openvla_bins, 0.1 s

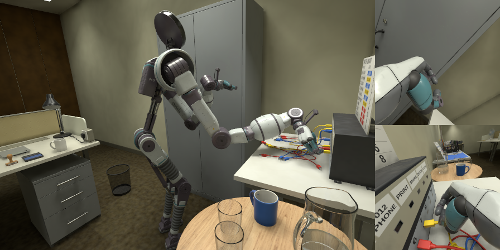R 669 148 922, 52 81 -26, -70 23 -68, 0, tips 15 59 129, 30 52 128, 9 54 84. L 356 -266 1337, 96 27 5, -2 24 -97, 7, tips 24 -39 133, 27 -78 135, 9 -54 93. Base. Camera 1251, -7 -97 -24

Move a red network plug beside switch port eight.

128 128 128 128 128 128 0 129 122 130 127 133 129 128 129 130 128 128 128 128 128 128 14 128 128 128 128 128 128 128 128 128 128 128 128
